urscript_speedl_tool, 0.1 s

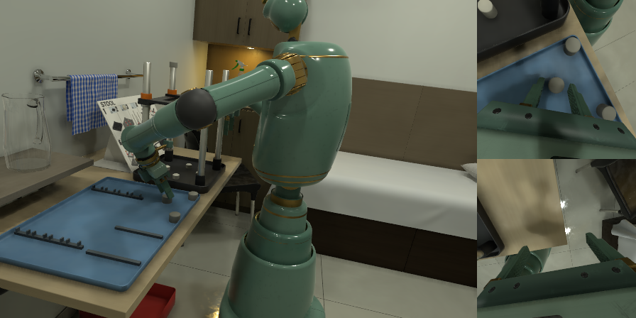R -12 332 1549, 0 100 0, 19 0 98, 110. L -188 430 954, 37 88 29, 63 -1 -78, 46. Base. Camera 1231, 3 29 96, 99 -11 0

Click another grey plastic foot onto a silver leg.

speedl(in_tool([0.000, 0.000, 0.000, 0.00, 0.00, 0.00]), a=5) # right
rq_move(0) # right
speedl(in_tool([-0.024, 0.003, 0.050, 0.00, 0.00, 0.00]), a=5) # left
rq_move(147) # left
set_base([0.000, 0.000, 0.00])
